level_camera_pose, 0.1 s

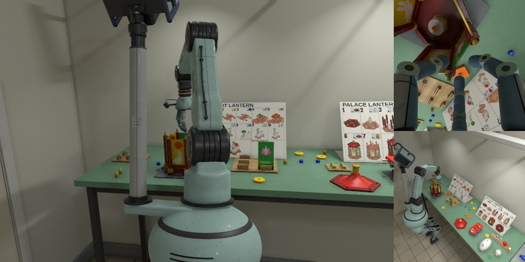R -59 288 1382, 0 100 -1, 22 1 98, 34, tips 0 -26 147, 21 12 147, -21 12 146. Base. Camera 1274, -1 21 98, 100 4 0
R485572595500600499522501598034t500500500i500500500m500500500 B500500500

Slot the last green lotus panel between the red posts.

R493567593500600499522501598034m499501500
